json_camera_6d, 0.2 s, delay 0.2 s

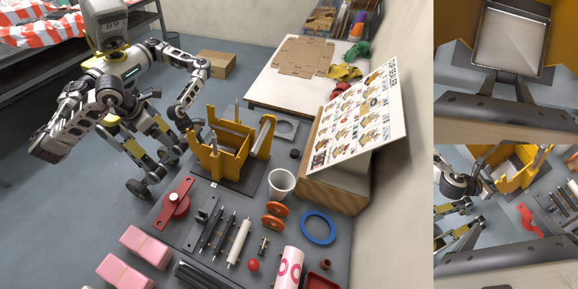R -186 -36 671, 33 44 83, 61 57 -55, 110. L -70 24 951, 45 74 50, -45 67 -59, 39. Base. Camera 749, -5 -67 -74
{"right": {"position": [-0.186, -0.036, 0.671], "rotation": [0.716, -0.694, 0.079, 0.613, 0.570, -0.547], "gripper": 0.110}, "left": {"position": [-0.070, 0.024, 0.951], "rotation": [0.771, -0.044, -0.635, -0.446, 0.674, -0.589], "gripper": 0.039}, "base": [0.000, 0.000, 0.000]}

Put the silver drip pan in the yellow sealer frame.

{"right": {"position": [-0.186, -0.036, 0.671], "rotation": [0.716, -0.694, 0.078, 0.613, 0.570, -0.547], "gripper": 0.110}, "left": {"position": [-0.032, 0.038, 0.936], "rotation": [0.768, -0.050, -0.639, -0.447, 0.672, -0.590], "gripper": 0.029}, "base": [0.000, 0.000, 0.000]}
